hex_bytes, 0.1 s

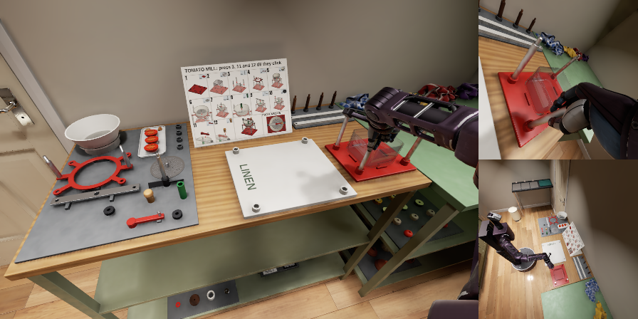R 404 405 525, 7 100 -3, 72 -3 69, 4, tips 13 30 105, 21 49 104, 5 45 105, -8 36 47, -18 35 43. Base. Head -14 41. Camera 532, 0 66 75, 100 0 0

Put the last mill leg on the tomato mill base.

7FE8017E3800800800FFF800800800800800800800800800800800800800800800800800800800800
